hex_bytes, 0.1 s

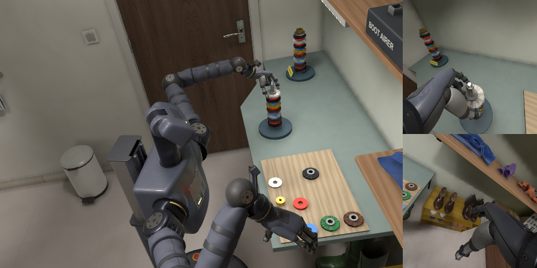R 78 869 590, 0 100 0, 98 0 -22, 96, tips 15 -12 123, 21 106 124, 4 106 125, -13 107 122, -28 104 102. L 162 1021 1521, 33 87 -36, -70 -3 -71, 47, tips 14 -4 125, 15 -89 126, 6 -45 63, -10 -43 56, -22 -42 51. Camera 1256, -11 62 77, 98 18 0

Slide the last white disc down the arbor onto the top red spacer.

8008008008008008000008008008008008008008008008008008008008008008008008008008008008006FE80780D8008007EA80580080782780181B81B7FE80881E
